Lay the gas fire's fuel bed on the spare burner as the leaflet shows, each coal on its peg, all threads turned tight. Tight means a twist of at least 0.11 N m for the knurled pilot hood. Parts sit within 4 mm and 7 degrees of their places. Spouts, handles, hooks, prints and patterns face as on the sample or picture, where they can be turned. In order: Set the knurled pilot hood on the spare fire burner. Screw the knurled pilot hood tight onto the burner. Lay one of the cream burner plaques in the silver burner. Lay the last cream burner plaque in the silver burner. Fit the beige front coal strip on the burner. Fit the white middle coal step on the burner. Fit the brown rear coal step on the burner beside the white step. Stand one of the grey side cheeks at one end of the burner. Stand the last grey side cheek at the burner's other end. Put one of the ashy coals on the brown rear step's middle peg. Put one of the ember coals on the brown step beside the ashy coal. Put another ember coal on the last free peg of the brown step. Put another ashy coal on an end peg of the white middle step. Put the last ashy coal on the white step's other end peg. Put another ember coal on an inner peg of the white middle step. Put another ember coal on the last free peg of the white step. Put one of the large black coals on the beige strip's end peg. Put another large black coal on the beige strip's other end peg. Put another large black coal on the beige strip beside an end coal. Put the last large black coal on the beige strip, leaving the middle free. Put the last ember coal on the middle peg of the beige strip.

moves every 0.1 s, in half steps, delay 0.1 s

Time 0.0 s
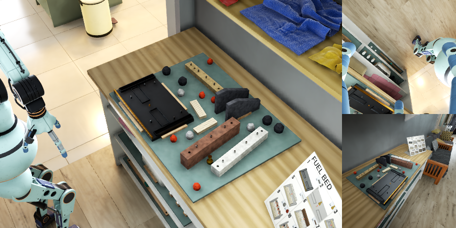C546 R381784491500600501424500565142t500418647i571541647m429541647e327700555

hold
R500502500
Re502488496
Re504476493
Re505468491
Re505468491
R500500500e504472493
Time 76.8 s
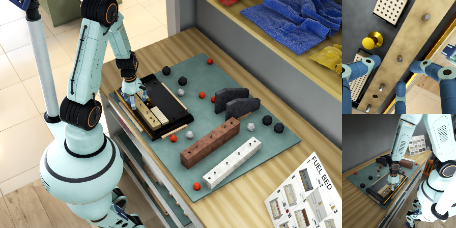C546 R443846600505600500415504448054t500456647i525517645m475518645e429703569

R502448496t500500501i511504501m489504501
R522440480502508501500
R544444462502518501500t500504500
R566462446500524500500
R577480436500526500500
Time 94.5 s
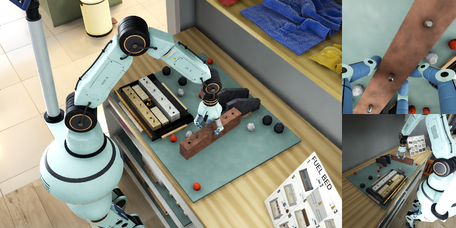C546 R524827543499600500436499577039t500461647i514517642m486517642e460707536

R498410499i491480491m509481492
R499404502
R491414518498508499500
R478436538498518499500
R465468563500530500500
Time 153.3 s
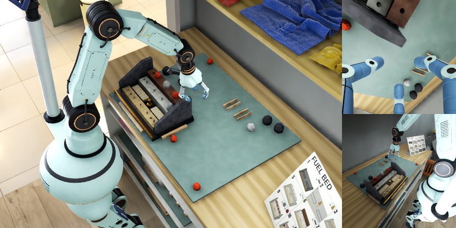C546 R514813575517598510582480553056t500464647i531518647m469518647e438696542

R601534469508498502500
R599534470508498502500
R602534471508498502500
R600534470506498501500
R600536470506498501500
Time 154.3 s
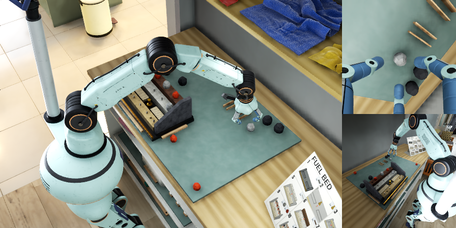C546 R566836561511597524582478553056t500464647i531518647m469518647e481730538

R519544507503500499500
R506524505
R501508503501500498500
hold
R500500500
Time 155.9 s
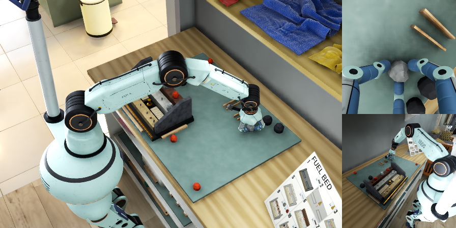C546 R570853565512596525581476553033t500476647i521512647m478512647e490747540

Rt500507496i489493494m510495495
Rt500509496i488493494m511494495
R500502500t500508497
R500498500t500505499i492496497m507497498
R500478500
R500452500t500505498
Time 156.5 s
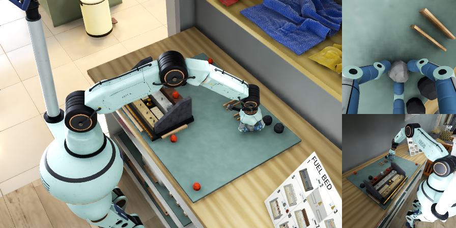C546 R571853565512596525581476553031t500477646i520512646m479512646e490747540

R498424499i492495497
R497404501
R485400508
R469408518
R442430534
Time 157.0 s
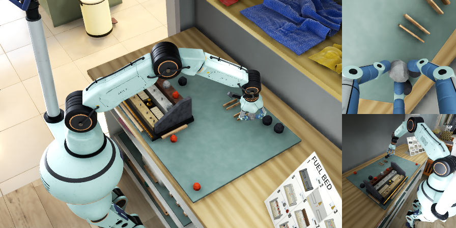C546 R569833565512596525581476553032t500476646i521512647m479512646e484734539

R423454546
R411476551
R407488554
R407494554499502502500i491495496m508496497
R407496554m507497497
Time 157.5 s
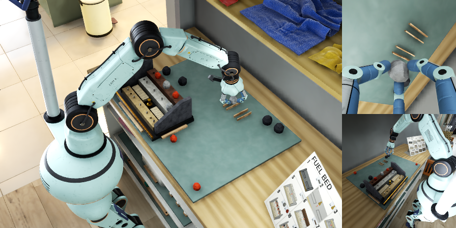C546 R548821577512596525581476553032t500476646i521512647m479512646e468716544

R407496554m508497497
R408496552t500507498i490494496m509496496
R408496552t500507497i489494495m510495496
R407496556500502500500i490494496m509496497
R407496556t500505498i492495496m507497497
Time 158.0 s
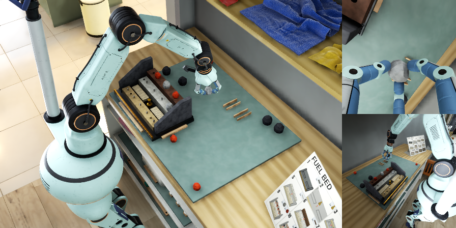C546 R523820592512596524582476552031t500477646i521512646m479512646e453705549

R407496554i491495496
R407496554501500503500
R407496554i492496497
R408496552i491495496
R407496556502502501500i492495497
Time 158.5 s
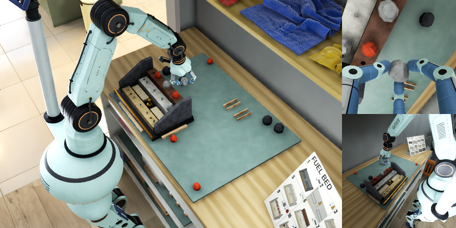C546 R497819607513596524583476551031t500476646i521512646m479512646e439699552

R407494556
R407496554i491495496
R407498554t500506498i490495496m509496497
R407502554t500507497i488494495m510495496
R411514551499502502500t500508497
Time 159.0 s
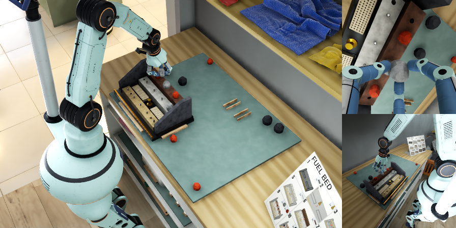C546 R471818622513596524583476550031t500476646i521512646m479512646e429696555

R420530547
R450552528t500506498i490494496m508496497
R482568509t500505499i492495497m507497498
R499564502
R503546499t500506498i490495496m508496497
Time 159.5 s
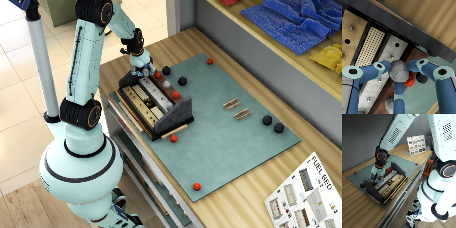C546 R455828631513596523583476550031t500476646i521512646m479512646e427700566

R501524498t500505498i491496496m507497497
hold
hold
hold
R498502499503500504500
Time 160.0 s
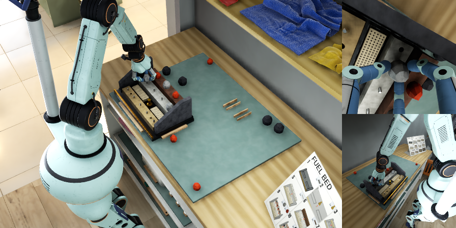C546 R455835631513596524584477550032t500477646i521512646m479512646e429703570

R499506497
R501512498501498503500
R500516500
R500516500
R500514500
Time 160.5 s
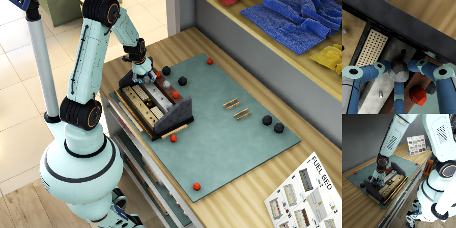C546 R455838631510596525584478550032t500477646i521512646m479512646e430704571

R500510500
hold
hold
R500500500i493496497m506497498
R500498500t500502499i498498499m502499499
R500496500t500499500i501501500m499501500
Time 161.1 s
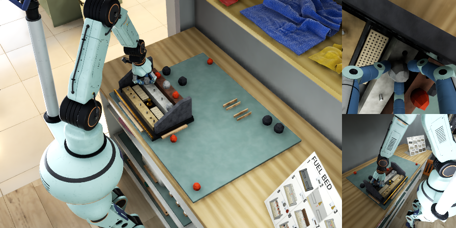C546 R455839631511596525584478550032t500477646i521512646m479512646e431705572

R499490497t500497500i503502500m497502500
R497468492t500495500i504503500m496502500
R494446486t500491500i507504500m492504500
R490422479m494503500
R491410478i504502500
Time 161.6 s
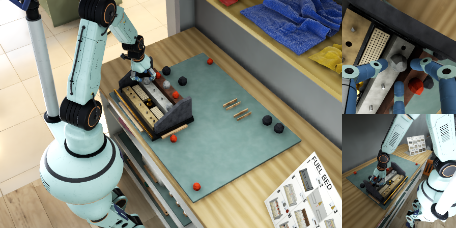C546 R454830629511596525584478550045t500469646i526515647m474515646e428701566

R506416488499498497500
R526438506498494495500
R552474534496488491500
R575506556496482487500
R582524564495480484500
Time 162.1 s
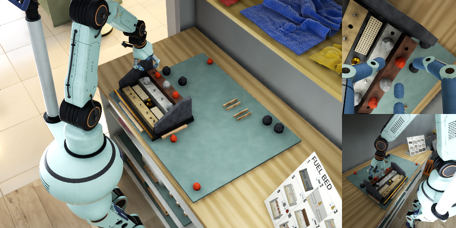C546 R461814631514596524579474556051t500466646i529517647m471517646e424695556

R583528562494478481500
R583528562493476478500
R582528564491476478500
R582528564491476478500
R582528564491474478500
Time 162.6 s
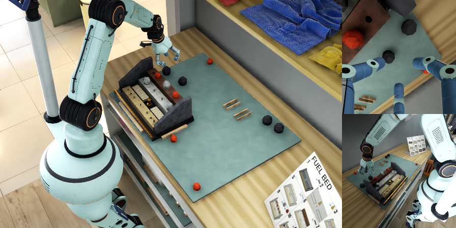C546 R484822648526594521559467574051t500466646i529517647m471517646e435707573

R580528563490474479500
R580528563489476478500
R582530564489476478500
R580532563489476478500
R580538559490478479500
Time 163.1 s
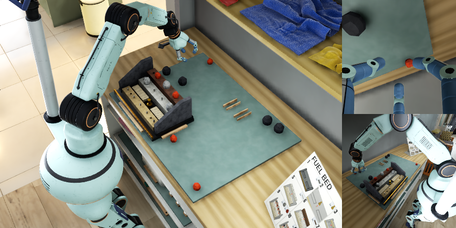C546 R507829665538591519534468588051t500466646i529517647m471517646e445725588

R577544555489480481500
R568548546490482484500
R557550538493486487500
R543546526494490490500
R530538515497492492500
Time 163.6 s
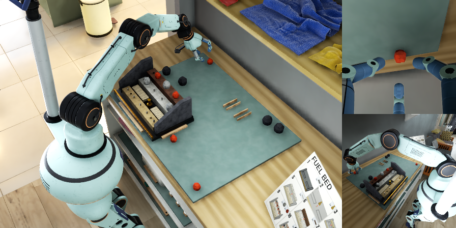C546 R525842678547587517515474595051t500466646i529517647m471517646e453750599

R516522508
hold
hold
R498500499498500499500
hold
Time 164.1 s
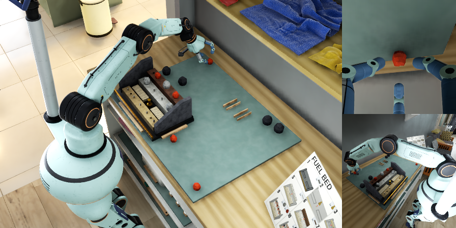C546 R528845679549586517511474596051t500466646i529517647m471517646e455757601

R499502502500500500500
R501502503t500504500i496498500m504498500
R504508502
R507516504t500504500i496498500
R511524505t500504500i496497500m504498500
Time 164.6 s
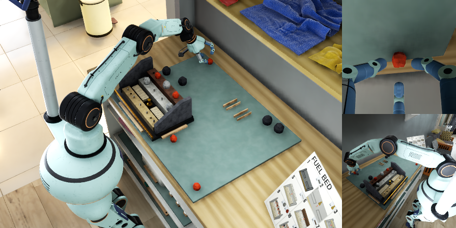C546 R529847680549586517511474596045t500470646i526515647m474515646e455759601

R515528505t500504500i496497500m504498500
R517528506t500504500i496497500
R515524505t500504500i496498500m504498500
R510516503t500504500i496498500m503498500
Rt500504500i496498500m503498500
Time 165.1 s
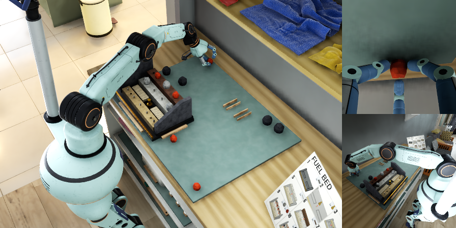C546 R533853681549586517512474596033t500475646i521512647m479513646e457769602

Rt500504500i496498500m503498500
Rt500504500i496498500m504498500
R500502500t500504500i495497500m504498500
Rt500501500i497498499m502499500
Rt500504498i494496496m506496497
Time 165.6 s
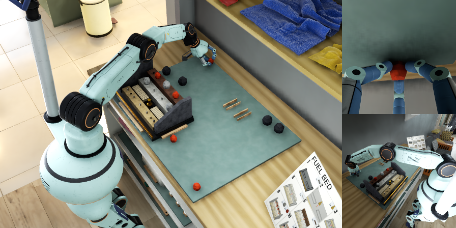C546 R533854681549586517511474596025t500479647i517510647m481511647e457770602

R500498500t500507496i490494494m510494494
R498480499t500508496i489493494m511493494
R496458495500504500500i490494495m510494495
R485440481500508500500
R472428463499510502500
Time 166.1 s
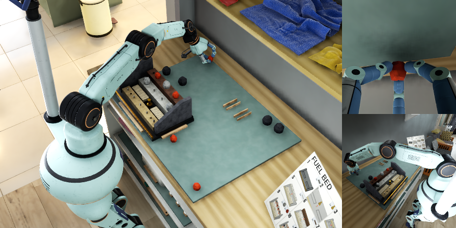C546 R532848680549586516513474596024t500480646i516509646m482510646e457766602

R458434445499512502500
R448450431499514502500
R443462423498516504500
R441470423498518504500
R439476422499518502500
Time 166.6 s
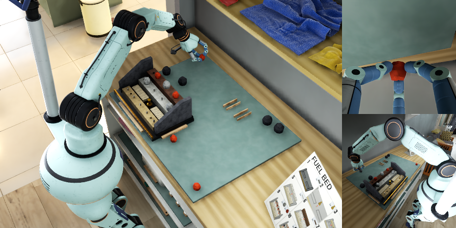C546 R519833663550586510525474593024t500480646i516509646m482510646e450736594

R439478422499518502500
R439476422499518502500
R440476420497518501500
R438476419497520501500
R440478420497520501500
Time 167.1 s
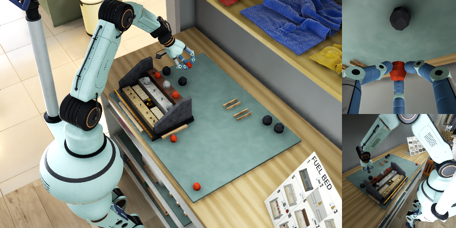C546 R502826641551586502540474588024t500480646i516509646m482510646e441717583

R441478423497518501500
R437476421497518501500
R438476419500518500500
R440478420500516500500
R441480423498514499500
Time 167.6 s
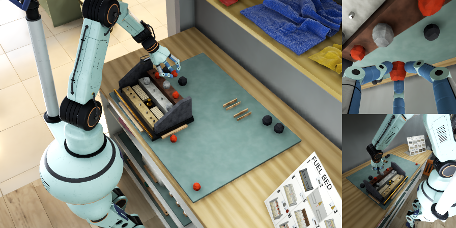C546 R486820619551586494554474580024t500480646i516509646m482510646e431703570

R441488423498514499500
R450514436498512499500
R466542453497508501500
R482562477497504501500
R496568495
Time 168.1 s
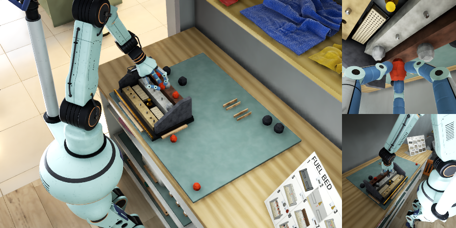C546 R473823602551585488561474575024t500480646i516509646m482510646e424697562

R500560500
R500544500
R500522500
R500508500
hold
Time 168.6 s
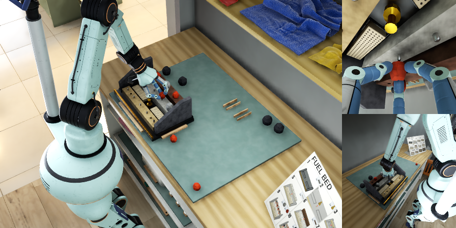C546 R473835602551585488561475575024t500480646i516509646m482510646e429704572

hold
R496504503499502502500
R495508504498502504500
R498512504498500504500
R499516502
R500518500
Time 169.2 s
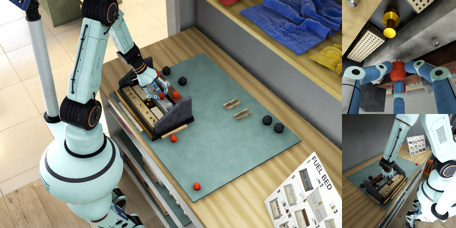C546 R472837602549586486562476575024t500480646i516509646m482510646e429705573

R500516500
hold
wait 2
Rt500506498i493495497m508496497
R500500500t500502499i498498499m503499499
R498496499t500499500i501501500m499500500
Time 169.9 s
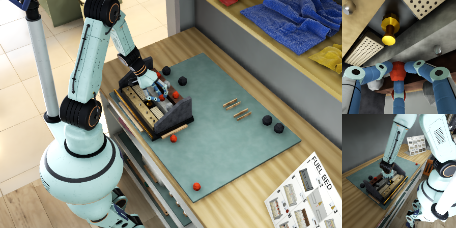C546 R472840602549586486562477575024t500480646i516509646m482510646e430707575

R497492501t500497500i503502500m497501500
R492486503t500495500i504503500m496502500
R487480503
R487476504i504502500
R487476504t500498500m498501500
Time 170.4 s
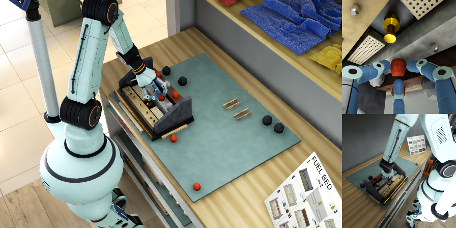C546 R471837603549586486562477575033t500475646i520512646m478512646e428705573

R492486503m499501500
Ri502501500
hold
Rm499501500
R499496497t500493500i506503500m494504500
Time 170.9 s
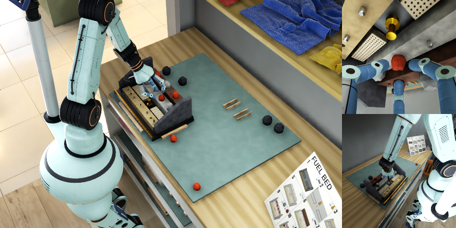C546 R469833603549586486562477575037t500473646i523513646m477513646e427703571

R497480489499494506500
R494462477498484513500
R507454447495472518500
R519458422494464524500
R527468417496462525500
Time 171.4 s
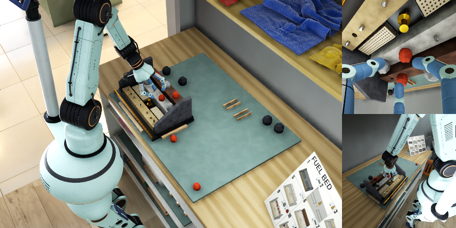C546 R469827597543590490554483582051t500466646i529516646m471517646e425697560

R529478425497462523500
R526484435496462521500
R524486445498466517500
R520488452500470513500
R519490454500472513500
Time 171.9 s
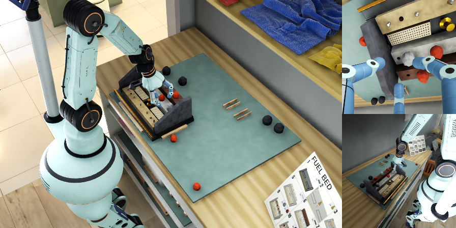C546 R475821578525597501526493596051t500466646i529516646m471517646e422691540

R520490452502470514500
R525488443503466515500
R528486436505462516500
R531484426507460517500
R535484414510454516500
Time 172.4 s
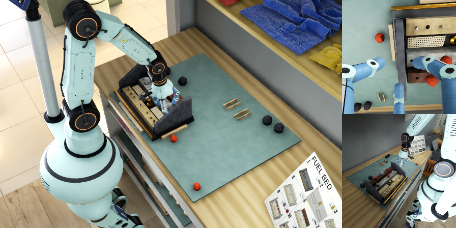C546 R481817564509599510498491600051t500466646i529516646m471517646e422690535

R532502420511458514500
R526530439508468511500
R516560468504480506500
R503586499
R495594515
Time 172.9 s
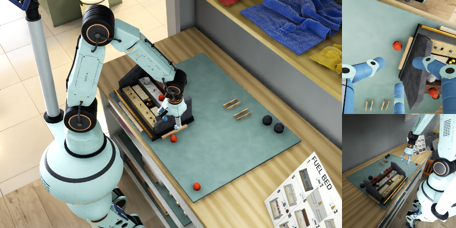C546 R488822546493598519469480593051t500466646i529516646m471517646e436694532

R492588516
R495572515501500498500
R496552512
R496534507
R499514502
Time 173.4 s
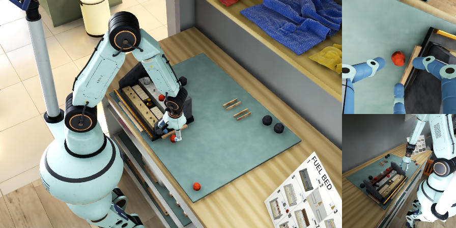C546 R487843550492598519468480592051t500466646i529516646m471517646e454703536

hold
hold
hold
R498518504t500504500i496498500m504498500
R497534505
